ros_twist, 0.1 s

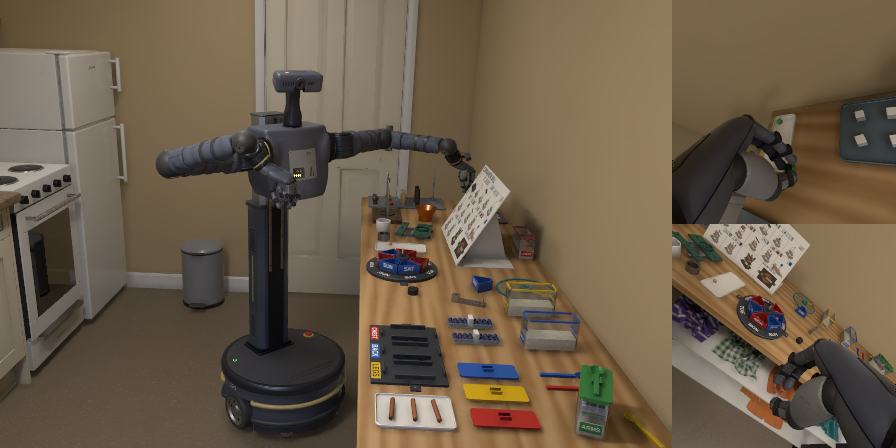R 479 -340 233, 2 6 -100, 62 78 6, 15, tips 15 32 124, 23 62 126, 7 62 125, -10 40 66, -22 39 59. L 308 747 95, 0 4 -100, -12 -99 -4, 5, tips 15 -36 125, 24 -55 126, 6 -57 126, -10 -42 58, -22 -41 53. Base. Camera 1991 -1411 744, -73 62 -29, 64 77 3

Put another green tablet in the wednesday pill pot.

right_twist: {linear: {x: 0.000, y: 0.000, z: 0.000}, angular: {x: 0.00, y: 0.00, z: 0.00}}
right_gripper: {position: 0.016}
right_thumb: {thumb_x: 0.000, thumb_y: 0.000, thumb_z: 0.000}
right_index: {index_x: 0.000, index_y: 0.000, index_z: 0.000}
right_middle: {middle_x: 0.000, middle_y: 0.000, middle_z: 0.000}
right_ring: {ring_x: 0.000, ring_y: 0.000, ring_z: 0.000}
right_little: {little_x: 0.000, little_y: 0.000, little_z: 0.000}
left_twist: {linear: {x: 0.048, y: -0.282, z: 0.000}, angular: {x: -0.01, y: 0.00, z: -0.29}}
left_gripper: {position: 0.000}
left_thumb: {thumb_x: 0.000, thumb_y: 0.000, thumb_z: 0.000}
left_index: {index_x: 0.000, index_y: 0.000, index_z: 0.000}
left_middle: {middle_x: 0.000, middle_y: 0.000, middle_z: 0.000}
left_ring: {ring_x: 0.000, ring_y: 0.000, ring_z: 0.000}
left_little: {little_x: 0.000, little_y: 0.000, little_z: 0.000}
cmd_vel: {linear: {x: 0.000, y: 0.000}, angular: {z: 0.00}}
